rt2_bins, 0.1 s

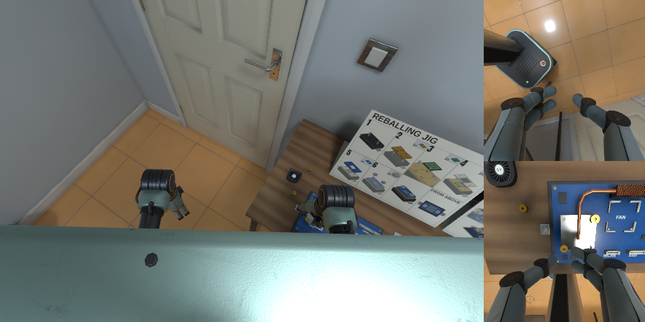R 282 -231 86, 0 -1 -100, -46 -89 1, 20, tips 0 -19 145, 12 17 146, -12 18 147. L 307 231 82, -3 3 -100, 77 64 -1, 24, tips 0 21 145, 12 -20 147, -12 -20 146. Base. Camera 113 1 872, 44 1 -90, 3 -100 0

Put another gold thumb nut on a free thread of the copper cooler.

0 132 127 128 128 128 137 211 128 128 128 128 130 129 128 128 128 128 128 128 128 128 128 207 128 128 128 128 128 128 128 128 128 128 128 128
